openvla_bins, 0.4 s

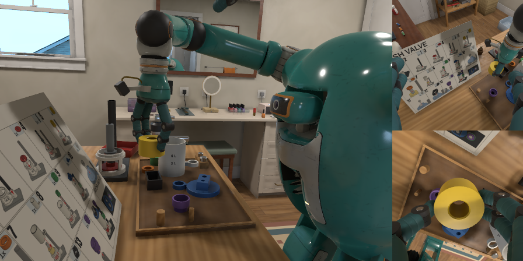R -96 23 607, -5 97 23, -66 -20 72, 47, tips 0 -32 145, 12 32 146, -12 32 146. L 8 -175 333, -79 43 43, 40 -15 90, 126, tips 0 75 145, 12 -74 147, -12 -74 147. Base. Camera 333, 5 -97 -23

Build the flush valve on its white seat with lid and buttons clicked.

101 64 149 129 116 125 65 128 128 128 128 128 128 128 128 128 128 128 128 128 128 128 255 128 128 128 128 128 128 128 128 128 128 128 128
